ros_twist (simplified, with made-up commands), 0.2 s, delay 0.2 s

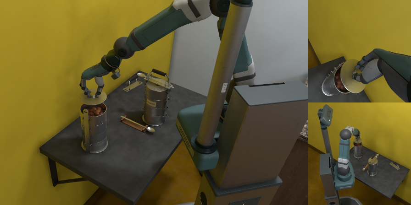R 263 501 275, 0 1 -100, 40 92 1, 15, tips 15 31 124, 22 60 125, 4 62 125. Base. Camera -683 583 964, 75 -27 -60, -27 -96 9

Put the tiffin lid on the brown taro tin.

twist: {linear: {x: 0.000, y: -0.003, z: -0.072}, angular: {x: 0.00, y: 0.01, z: 0.01}}
gripper: {position: 0.000}
thumb: {thumb_x: 0.000, thumb_y: 0.000, thumb_z: 0.000}
index: {index_x: 0.000, index_y: 0.000, index_z: 0.000}
middle: {middle_x: 0.000, middle_y: 0.000, middle_z: 0.000}
cmd_vel: {linear: {x: 0.000, y: 0.000}, angular: {z: 0.00}}
